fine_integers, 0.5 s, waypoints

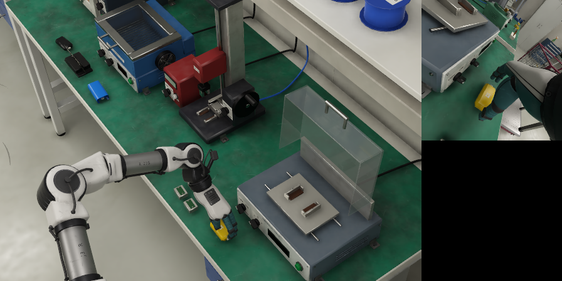R 558 -578 43, 0 0 -100, -100 -6 0, 88, tips 15 -5 124, 24 98 125, 6 98 125, -10 40 66. Camera -471 16 1701, 58 -33 -74, -56 -83 -7
55813,-57834,4275,-22875,21488,-20,8790,1518,-493,12438,2389,9786,12519,605,9808,12525,-1010,4028,6552

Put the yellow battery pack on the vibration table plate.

55825,-57862,5364,-27751,14775,-65,8775,1532,-565,12438,2383,9767,12522,602,9794,12528,-1008,4028,6562
